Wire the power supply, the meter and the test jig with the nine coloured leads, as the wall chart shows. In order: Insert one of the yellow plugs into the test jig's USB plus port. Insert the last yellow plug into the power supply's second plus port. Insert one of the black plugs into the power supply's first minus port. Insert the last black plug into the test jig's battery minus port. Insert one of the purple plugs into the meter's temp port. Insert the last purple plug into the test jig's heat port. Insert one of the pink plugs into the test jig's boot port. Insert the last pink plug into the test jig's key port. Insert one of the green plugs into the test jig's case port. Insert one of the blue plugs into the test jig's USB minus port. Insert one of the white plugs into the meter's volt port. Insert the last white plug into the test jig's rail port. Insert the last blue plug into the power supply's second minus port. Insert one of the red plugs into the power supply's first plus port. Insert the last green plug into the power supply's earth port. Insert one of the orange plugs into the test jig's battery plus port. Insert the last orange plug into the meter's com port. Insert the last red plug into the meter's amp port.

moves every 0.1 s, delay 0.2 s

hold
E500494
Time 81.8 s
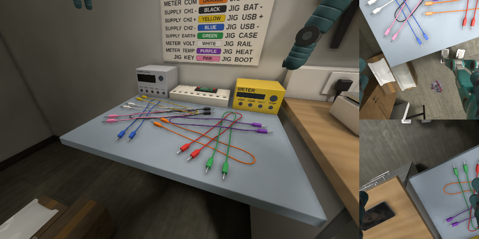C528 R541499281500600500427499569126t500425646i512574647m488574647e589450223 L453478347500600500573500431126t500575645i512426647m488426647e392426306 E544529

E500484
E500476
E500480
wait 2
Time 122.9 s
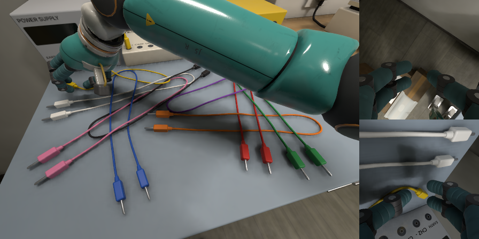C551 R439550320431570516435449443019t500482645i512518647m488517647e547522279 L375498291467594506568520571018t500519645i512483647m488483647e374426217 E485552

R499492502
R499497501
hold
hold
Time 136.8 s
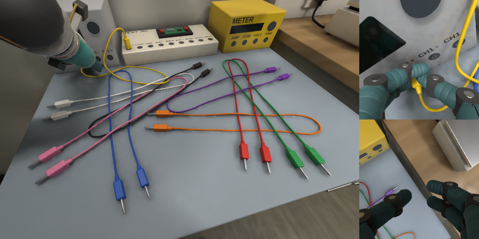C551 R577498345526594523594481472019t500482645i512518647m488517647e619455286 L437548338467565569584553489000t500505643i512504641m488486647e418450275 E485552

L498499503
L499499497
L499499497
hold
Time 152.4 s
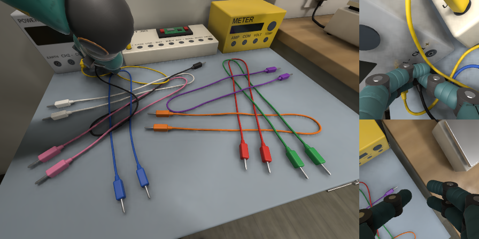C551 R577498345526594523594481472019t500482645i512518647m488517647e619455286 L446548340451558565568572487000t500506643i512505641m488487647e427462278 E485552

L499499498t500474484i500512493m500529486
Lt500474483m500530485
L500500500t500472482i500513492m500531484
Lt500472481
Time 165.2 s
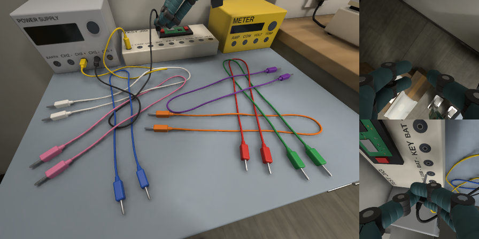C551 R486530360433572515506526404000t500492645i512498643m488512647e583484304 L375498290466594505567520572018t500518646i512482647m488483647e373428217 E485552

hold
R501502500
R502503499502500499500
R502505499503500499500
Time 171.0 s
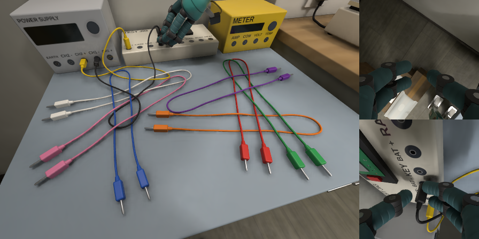C551 R486539360434573517506528404017t500482645i512514645m488519647e583488302 L375498290466594505567520572018t500518646i512482647m488483647e373428217 E485552

hold
R504494498
R510485496500500499500t500501500
R520478495501499493500
R530477493503497484500
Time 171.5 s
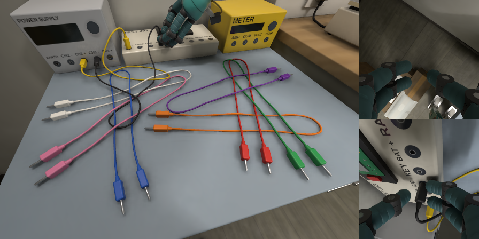C551 R487538360434573517506528404020t500481645i512517646m488518647e583487302 L375498290466594505567520572018t500518646i512482647m488483647e373428217 E485552

R538484490504494476500
R543495489504493471500
R547502489504492469500
R549505489503492469500
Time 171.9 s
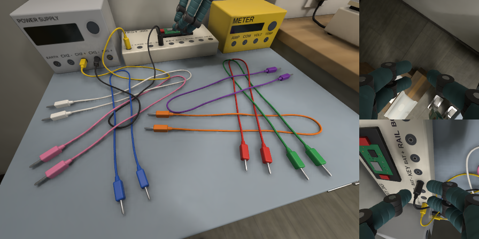C551 R499530357450584518516530406019t500482645i512517647m488518647e590476303 L375498290466594506567520572018t500518646i512482647m488483647e373428217 E485552

R549506489501492470500
R550506488500492470500
R550507488499492470500
R551507488499492470500
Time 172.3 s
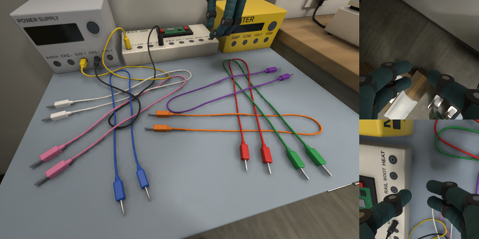C551 R521532352489597520539522411019t500482645i512517647m488518647e592466304 L375498290466594505567520572018t500518646i512482647m488483647e373428217 E485552

R549507489497492469500
R547508489496492468500
R538510490496493470500
R530515492495494472500
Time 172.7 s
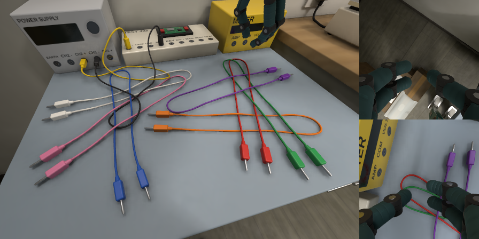C551 R543535348529594519554501416019t500482645i512517647m488518647e592463304 L375498290466594505567520572018t500518646i512482647m488483647e373428217 E485552

R518519495496495480500
R508520498498498490500
R502515500499500496500
R500508500500500499500
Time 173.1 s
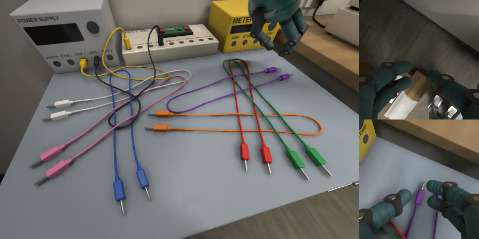C551 R557540344561577519557474422019t500482645i512517647m488518647e586466307 L375498290466594505567520572018t500518646i512482647m488483647e373428217 E485552

hold
hold
hold
hold
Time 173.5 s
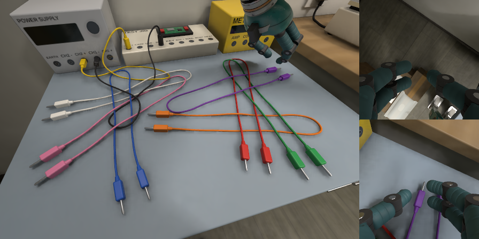C551 R558544344563575519556472422019t500482645i512517647m488518647e584469307 L375498290466594505567520572018t500518646i512482647m488483647e373428217 E485552

R500499500
hold
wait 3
R500503499
R500505498
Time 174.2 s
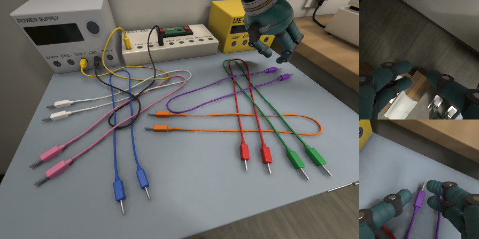C551 R558544344563576519556472422019t500482645i512517647m488518647e584469307 L375498290466594505567520572018t500518646i512482647m488483647e373428217 E485552

R500506498
R501505498
R501506498
R501506498499501500500
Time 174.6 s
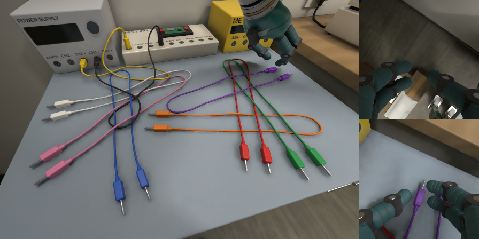C551 R558546344563575519556472422019t500482645i512517647m488518647e584469307 L375498290466594505567520572018t500518646i512482647m488483647e373428217 E485552

R500506498
R500505499500500500500
R500505500
R500505500
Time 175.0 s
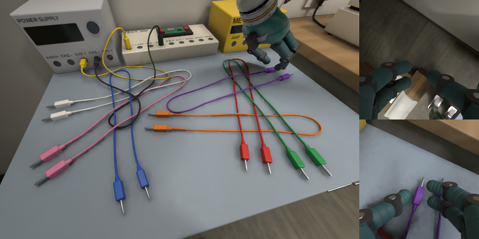C551 R558548343563576517556472422019t500482645i512517647m488518647e584471307 L375498290466594505567520572018t500518646i512482647m488483647e373428217 E485552

R500505500
R500505500
R500506500
R500506500
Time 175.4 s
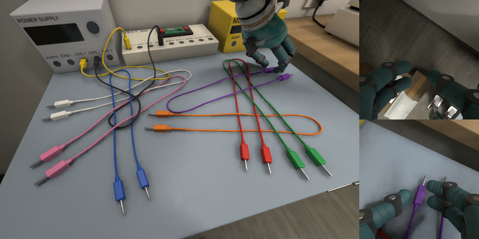C551 R558550343563576518556472422019t500482645i512517647m488518647e583472307 L375498290466594505567520572018t500518646i512482647m488483647e373428217 E485552

R500506500
R500499499t500498501
hold
R501499500t500497501
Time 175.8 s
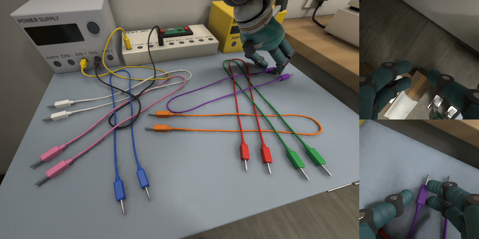C551 R558551344563575519556473422016t500484644i512517647m488518647e582473307 L375498290466594505567520572018t500518646i512482647m488483647e373428217 E485552

Rt500497501
hold
hold
R502501498t500504500i500495500m500495500
R503502497t500505500
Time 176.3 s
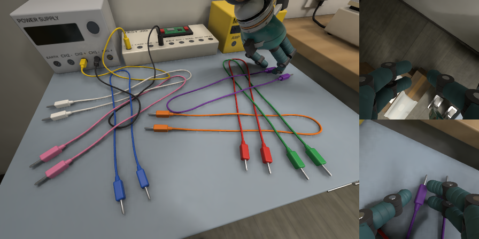C551 R558551343563576518556472422019t500482645i512517647m488518647e583473307 L375498290466594505567520572018t500518646i512482647m488483647e373428217 E485552

R502503498t500505500i500495500m500495500
R501503499t500505500i500495500m500495500
Rt500505500i500495500m500495500
Rt500499500i500495500m500499500
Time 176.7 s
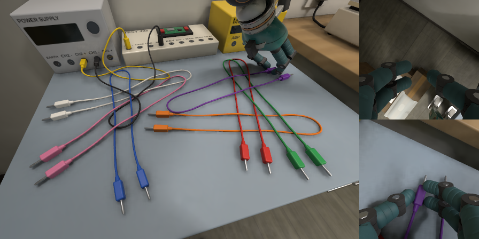C551 R559551343563575518556472422009t500487645i512512647m488513647e584473306 L375498290466594505567520572018t500518646i512482647m488483647e373428217 E485552

Ri500495500
Rt500506498i500496498m500494498
R500501500t500519492i500488494m500485494
R500500500t500529483i500480488m500476488
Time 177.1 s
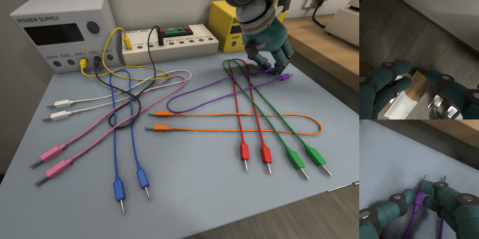C551 R559551342563575518556472422005t500488645i512507647m488512647e584473306 L375498290466594505567520572018t500518646i512482647m488483647e373428217 E485552

R500497500t500530480i500480488m500471484
R500493500t500525484i500486492m500472485
R500489500t500518490i500492496m500475488
R500488500t500513494i500497499m500479491
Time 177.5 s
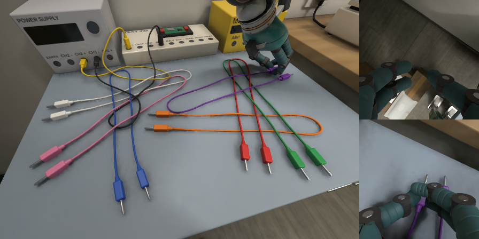C551 R559551342563575518556472422000t500494643i512498642m488513647e584473306 L375498290466594505567520572018t500518646i512482647m488483647e373428217 E485552

R500487501t500509496i500499500m500482493 L500500500
R500486501m500482492
R500488500t500511495
R500492500
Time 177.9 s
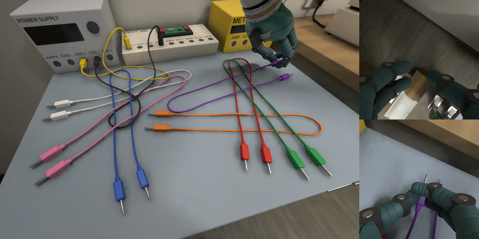C551 R559545343563576518556472422000t500493644i512499643m488513648e585470306 L375498290466594505567520572018t500518646i512482647m488483647e373428217 E485552

R500496500
hold
hold
hold
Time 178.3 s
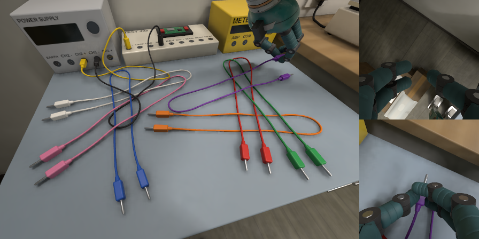C551 R559542342563576518556472422000t500492644i512499643m488513648e586468306 L375498290466594505567520572018t500518646i512482647m488483647e373428217 E485552

R501493501498495501500
R502487502496488502500
R505489506494477504500
R509495509492467504500
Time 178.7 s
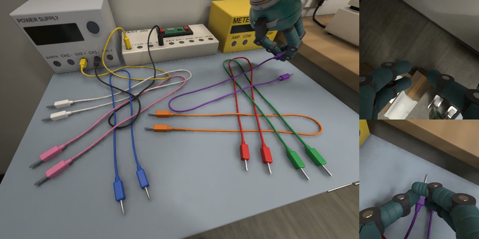C551 R559540343561576520560471425000t500492644i512499643m488513648e587467306 L375498290466594505567520572018t500518646i512482647m488483647e373428217 E485552

R512497513493460503500t500512494i500496498m500480491
R512498516495458501500t500516492i500494496m500478489
R513499517497457498500t500519490i500491495m500475488
R513499517500457496500t500522488i500489494m500473486
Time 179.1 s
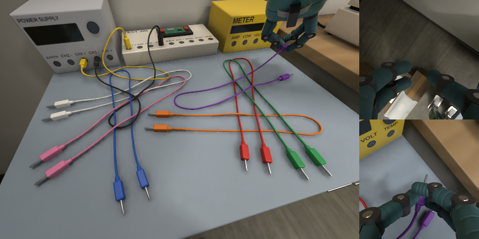C551 R562538348543582539589469467000t500492644i512499643m488513647e599459302 L375498290466594505567520572018t500518646i512482647m488483647e373428217 E485552

R513499516503457494500t500524485i500488493m500471484
R513501515505458491500t500526483i500486492m500468482e525490478
R510508513507464490500e517496484
R505515511508471492500i500487492
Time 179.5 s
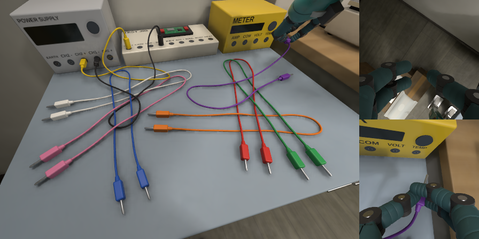C551 R567538356518578560589461524000t500493644i512497642m488513647e613454292 L375498290466594505567520572018t500518646i512482647m488483647e373428217 E485552

R502520509505483495500
R500521507502493498500
R499513504t500524486i500489493m500469483
Rt500518490i500493496m500473486
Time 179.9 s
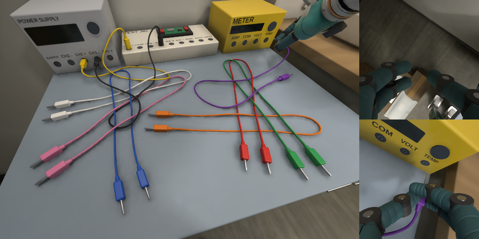C551 R569544361503572570571449549000t500494644i512496642m488513647e617455288 L375498290466594505567520572018t500518646i512482647m488483647e373428217 E485552

R500500500t500513494i500497498m500477489
Rt500509496i500499500m500480491
Ri500499500
hold
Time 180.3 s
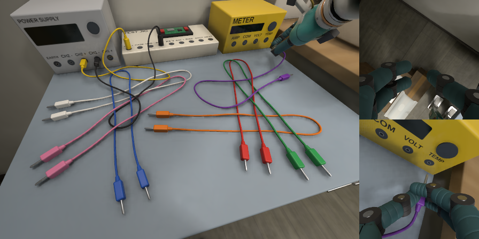C551 R569546362503571570570449549000t500493644i512498642m488513647e617458289 L375498290466594505567520572018t500518646i512482647m488483647e373428217 E485552

R500500501
R499499503
R497499505499499500500
R497499506
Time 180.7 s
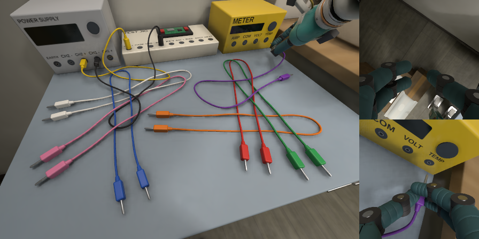C551 R569546362503571570571449549000t500492645i512498643m488512647e617458289 L375498290466594505567520572018t500518646i512482647m488483647e373428217 E485552

R498500505
R499501504
R499501505
R499500505
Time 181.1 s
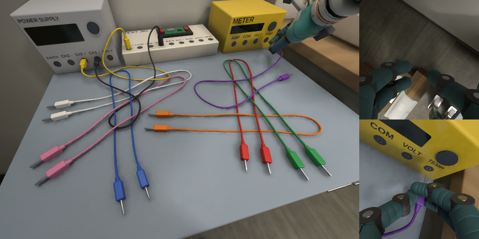C551 R568546364502572569570449550000t500492645i512498643m488512647e615458290 L375498290466594505567520572018t500518646i512482647m488483647e373428217 E485552

R498500505
R499500505500500499500
R499500505
R499500505
